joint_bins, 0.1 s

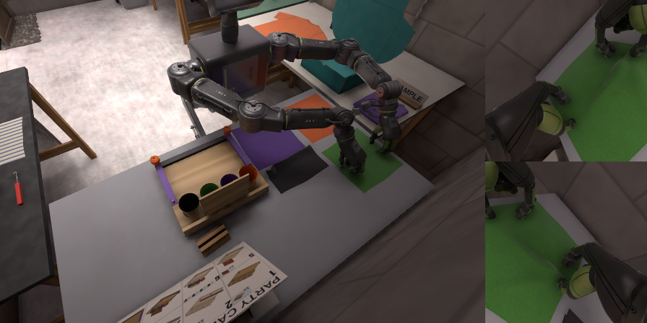R joints 90 -18 -91 44 61 -66 54, 589 188 15, 0 -1 -100, 97 25 0, 32, tips 16 30 123, 24 76 125, 6 77 124, -10 40 61, -20 39 55. L joints 83 62 -80 84 81 -57 10, 582 367 15, -1 0 -100, -97 23 1, 37, tips 15 -27 125, 24 -75 125, 6 -82 125, -10 -40 66, -21 -39 60. Torso joints 239. Base. Camera 758 -413 725, -47 31 -83, 53 85 1

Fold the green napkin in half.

128 128 128 128 128 128 128 66 128 129 128 128 127 128 128 127 128 128 128 128 128 128 128 128 128 128 128 128 128 128 65 128 125 127 128 130 128 128 129 128 128 128 127 128 128 127 128 128 128 128
